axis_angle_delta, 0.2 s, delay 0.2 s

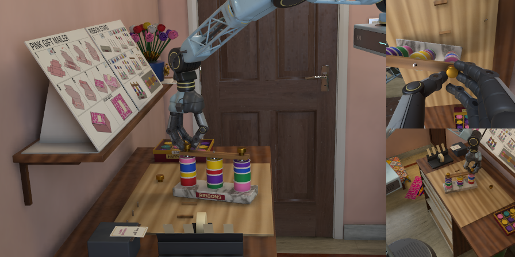R 755 -27 189, 0 1 -100, 94 -35 0, 18, tips 0 -18 175, 30 16 178, 0 23 178, -30 0 174. Camera 800 1702 680, -3 -97 -25, -100 5 -4

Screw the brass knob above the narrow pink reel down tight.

position: 0.5 -1.0 1.5; rotation: -0.34 0.02 0.94 5.6; gripper: 2.4; thumb: 0.0 -0.4 0.0; index: 0.0 0.6 0.0; middle: 0.0 0.4 -0.1; ring: 0.0 0.8 0.1
